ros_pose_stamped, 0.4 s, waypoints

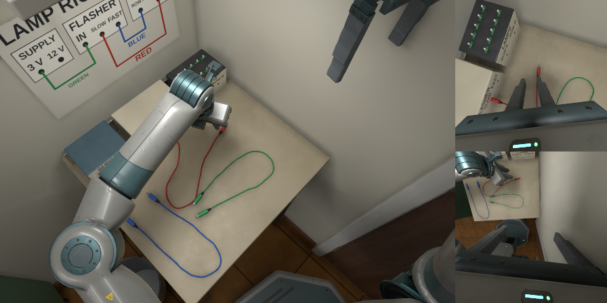R 458 -249 440, 0 0 -100, 0 -100 0, 128. L 686 -78 76, 21 -25 -94, -78 -62 -1, 30. Base. Camera 285 141 813, 37 -25 -90, -56 -83 1
right_pose: {position: {x: 0.4582, y: -0.2492, z: 0.4398}, orientation: {x: 1.000, y: 0.000, z: -0.001, w: 0.001}}
right_gripper: {position: 0.1276}
left_pose: {position: {x: 0.6860, y: -0.0780, z: 0.0761}, orientation: {x: 0.888, y: -0.428, z: 0.151, w: 0.070}}
left_gripper: {position: 0.0298}
base: {forward: 0.0000, left: 0.0000, turn_left: 0.000}

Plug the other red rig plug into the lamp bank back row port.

right_pose: {position: {x: 0.4585, y: -0.2495, z: 0.4397}, orientation: {x: 1.000, y: 0.000, z: 0.000, w: 0.000}}
right_gripper: {position: 0.1280}
left_pose: {position: {x: 0.6768, y: -0.1013, z: 0.0673}, orientation: {x: 0.825, y: -0.537, z: 0.146, w: 0.095}}
base: {forward: 0.0002, left: 0.0000, turn_left: 0.000}
